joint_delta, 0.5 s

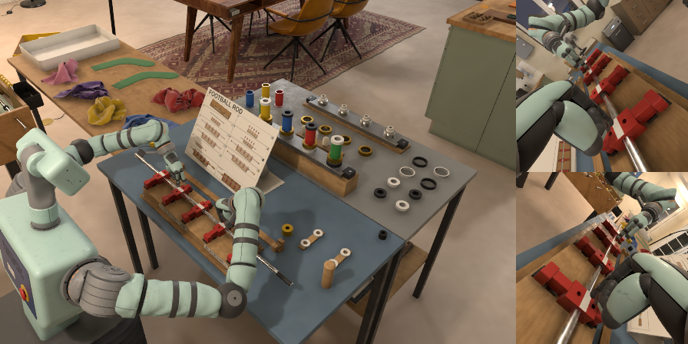R joints 63 49 -28 92 129 -98 -14, 528 -127 79, 0 13 -99, 1 99 13, 0, tips 18 37 67, 15 39 104, 5 37 62. L joints 68 54 -39 92 133 -88 -20, 529 120 80, 0 -14 -99, 1 99 -14, 0, tips 18 -38 68, 15 -40 105, 5 -37 63. Torso joints 189. Base. Camera -62 -913 1089, 53 56 -64, 72 -69 0

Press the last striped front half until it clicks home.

R500499500500499500500500t500500500i500501500m500499500 L482529515494530481475500t501499501i500500500m500500500 B500500500
